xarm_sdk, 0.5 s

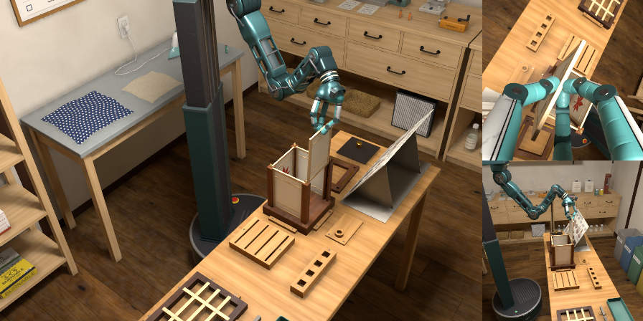R 426 -375 411, -15 -56 -81, -93 36 -7, 2, tips 0 -13 153, 7 4 151, -7 4 152. Base. Camera 569 -1746 1407, -23 74 -63, 97 25 -5
arm.set_servo_cartesian([426.4, -374.8, 410.7, -174.9, -35.1, -113.9])
arm.set_gripper_position(13)
arm.move_thumb(0.0, -13.0, 153.4)
arm.move_index(6.7, 3.8, 150.9)
arm.move_middle(-6.7, 3.8, 152.1)
base.move(0.0, 0.0, 0.0)

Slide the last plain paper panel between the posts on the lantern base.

arm.set_servo_cartesian([425.8, -375.0, 397.8, -174.9, -35.1, -114.0])
arm.set_gripper_position(0)
arm.move_thumb(0.0, 0.5, 147.0)
arm.move_index(-3.6, -2.2, 144.1)
arm.move_middle(5.1, -4.0, 144.2)
base.move(0.2, 0.0, 0.0)
